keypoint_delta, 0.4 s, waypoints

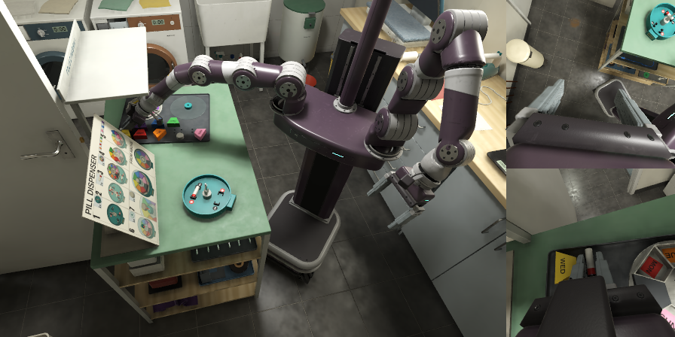R -529 986 992, -70 70 -10, -14 0 99, 21. L 381 701 424, -42 90 -12, -31 -1 95, 94. Base. Camera 1009, 3 79 62, 100 -4 0

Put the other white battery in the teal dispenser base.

R499500500498501520504501478 L500500500500500501500500501 B500500500
